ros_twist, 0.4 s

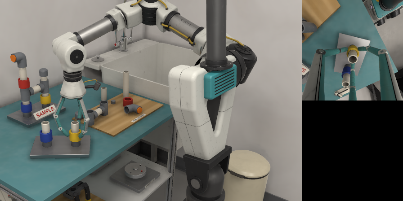R 474 129 66, -1 0 -100, -50 87 1, 39, tips 0 -25 199, 23 13 199, -22 13 199. Base. Camera -472 880 759, 57 -70 -43, -76 -65 5

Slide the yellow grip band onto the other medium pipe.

twist: {linear: {x: 0.012, y: -0.021, z: 0.123}, angular: {x: 0.00, y: 0.00, z: 0.17}}
gripper: {position: 0.051}
thumb: {thumb_x: 0.000, thumb_y: -0.019, thumb_z: 0.000}
index: {index_x: 0.015, index_y: 0.010, index_z: 0.001}
middle: {middle_x: -0.016, middle_y: 0.010, middle_z: 0.000}
cmd_vel: {linear: {x: 0.000, y: 0.000}, angular: {z: 0.000}}
